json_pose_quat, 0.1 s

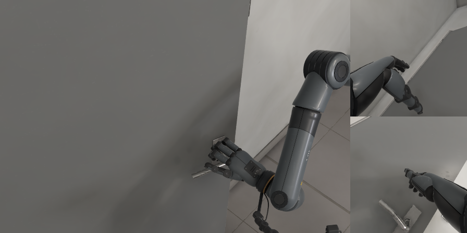R 589 -39 1086, 56 -58 -59, 50 -33 80, 0, tips 66 95 79, 27 81 105, 6 84 111, -16 79 106. L 552 232 1183, 74 -68 -2, -65 -70 -29, 96, tips 17 13 122, 29 -106 124, 6 -107 125, -18 -107 121. Camera 704 762 2256, 0 -64 -77, -100 3 -3
{"right": {"position": [0.589, -0.039, 1.086], "rotation": [0.430, 0.804, 0.386, 0.139], "gripper": 0.000, "thumb": [0.066, 0.095, 0.079], "index": [0.027, 0.081, 0.105], "middle": [0.006, 0.084, 0.111], "ring": [-0.016, 0.079, 0.106]}, "left": {"position": [0.552, 0.232, 1.183], "rotation": [0.154, 0.620, -0.356, 0.682], "gripper": 0.096, "thumb": [0.017, 0.013, 0.122], "index": [0.029, -0.106, 0.124], "middle": [0.006, -0.107, 0.125], "ring": [-0.018, -0.107, 0.121]}}

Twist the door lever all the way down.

{"right": {"position": [0.602, -0.041, 1.069], "rotation": [0.461, 0.790, 0.390, 0.106], "thumb": [0.066, 0.096, 0.079], "index": [0.027, 0.080, 0.105]}, "left": {"position": [0.552, 0.231, 1.183]}}
